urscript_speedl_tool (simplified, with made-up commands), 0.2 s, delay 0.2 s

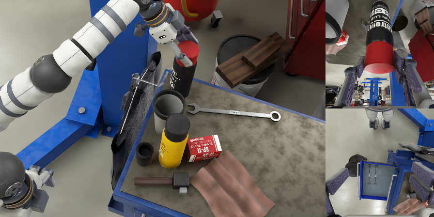R -203 822 206, 0 100 0, 21 0 98, 120. L 129 852 657, 59 81 -6, 10 0 99, 58. Camera 2023, 6 87 49, 100 -7 0

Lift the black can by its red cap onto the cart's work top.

right: speedl(in_tool([0.000, 0.000, 0.000, 0.00, 0.00, 0.00]), a=5)
right: rq_move(0)
left: speedl(in_tool([0.001, -0.001, 0.000, 0.00, 0.00, 0.00]), a=5)
left: rq_move(92)
